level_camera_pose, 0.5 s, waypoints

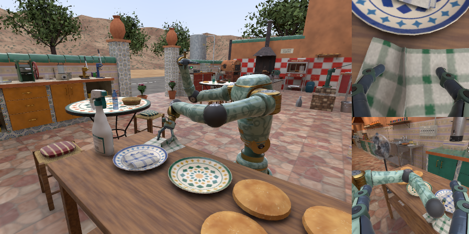R 64 -5 990, 16 7 -98, -99 -2 -16, 83, tips 0 -50 96, 0 49 97. L -53 337 769, -33 83 -45, -81 0 59, 56, tips 0 34 96, 0 -33 97. Camera 1167, 0 28 96, 100 0 0
R516499497516507402401498484083t500500500i500500500 L487584442467583455419500559056t500500500i500500500

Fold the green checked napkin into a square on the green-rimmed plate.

L488582443466583455420500560053t500493500i500505500
